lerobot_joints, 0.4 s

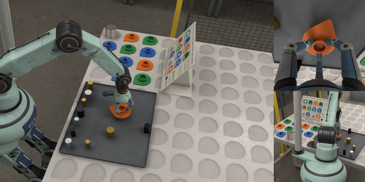R joints -19 45 92 -5 35 -48, 496 184 59, 1 0 -100, 33 94 0, 39, tips 0 -27 146, 24 14 146, -24 13 146. Torso joints 278. Base. Camera 643 -792 1292, -5 67 -74, 99 16 7
{"j1.pos": -19.3, "j2.pos": 45.3, "j3.pos": 92.2, "j4.pos": -4.6, "j5.pos": 35.0, "j6.pos": -47.7, "grip.pos": 27, "thumb_x.pos": 0.0, "thumb_y.pos": -27.1, "thumb_z.pos": 146.1, "index_x.pos": 23.5, "index_y.pos": 13.9, "index_z.pos": 146.1, "middle_x.pos": -23.8, "middle_y.pos": 13.4, "middle_z.pos": 146.1, "t1.pos": 278.0, "forward.pos": 0.0, "left.pos": 0.0, "turn_left.pos": 0.0}

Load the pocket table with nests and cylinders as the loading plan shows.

{"j1.pos": -31.4, "j2.pos": 45.0, "j3.pos": 94.4, "j4.pos": -7.1, "j5.pos": 34.1, "j6.pos": -50.5, "grip.pos": 17, "thumb_x.pos": 0.0, "thumb_y.pos": -11.5, "thumb_z.pos": 139.9, "index_x.pos": 4.6, "index_y.pos": 2.7, "index_z.pos": 136.9, "middle_x.pos": -4.2, "middle_y.pos": 2.9, "middle_z.pos": 136.9, "t1.pos": 278.1, "forward.pos": -0.1, "left.pos": 0.1, "turn_left.pos": 0.0}
